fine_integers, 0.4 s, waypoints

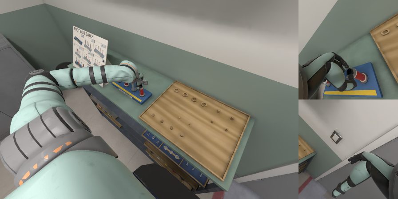R 406 -351 507, 0 0 -100, 100 0 0, 81, tips 13 -10 103, 18 89 104, 3 90 105. L 428 429 95, 0 -1 -100, -88 -47 0, 12, tips 14 -22 91, 14 -57 92, 5 -37 62. Base. Head 40 47. Camera 99 51 581, 45 44 -77, 64 -76 -6
40592,-35114,50707,-22201,-22183,26,8060,1259,-1035,10330,1784,8899,10428,338,8963,10528,42804,42913,9472,26882,-16189,105,1225,1372,-2195,9052,1420,-5676,9201,548,-3684,6214,0,0,0,7015,8192

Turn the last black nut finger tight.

40529,-35082,50736,-22209,-22190,32,8060,1258,-1031,10331,1785,8896,10429,337,8961,10529,42780,42927,9460,26882,-16214,73,559,1472,-2695,9052,1520,-5076,9201,548,-3670,6155,6,-22,-1,7011,8189
